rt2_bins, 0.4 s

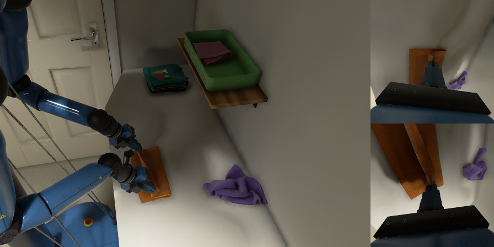R 397 -89 855, 59 0 -81, 81 -1 59, 3. L 377 117 861, 59 0 -81, 81 -1 59, 3. Base. Camera 304 -658 1759, 24 68 -70, 96 -27 7

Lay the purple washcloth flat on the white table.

0 117 128 114 127 119 129 246 114 128 109 127 118 128 255 128 128 128
